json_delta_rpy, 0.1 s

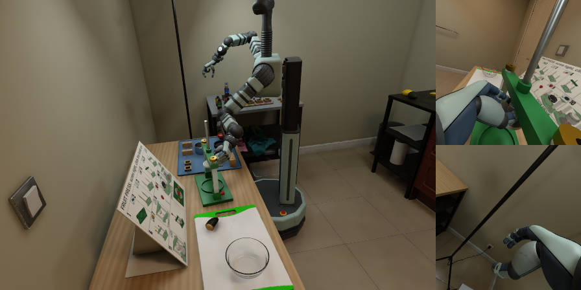R 466 -235 1153, 5 10 -99, 98 16 7, 40, tips 12 13 104, 20 66 105, 6 66 105, -8 34 55. L 291 714 992, 79 47 -39, 51 -86 0, 8, tips 13 -26 104, 13 -54 105, 5 -37 54, -9 -36 48. Base. Camera 78 1620 1529, 17 -88 -45, -99 -16 -7

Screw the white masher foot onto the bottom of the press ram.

{"right": {"grip": 0.49}, "left": {"position": {"x": 0.3, "y": -0.4, "z": -0.2}, "rotation": {"roll": 0.9, "pitch": -1.4, "yaw": 3.1}, "grip": 0.00, "thumb": {"thumb_x": -0.1, "thumb_y": -1.5, "thumb_z": -0.5}, "index": {"index_x": 0.1, "index_y": 1.7, "index_z": -0.6}, "middle": {"middle_x": 0.0, "middle_y": 0.1, "middle_z": -1.4}}}
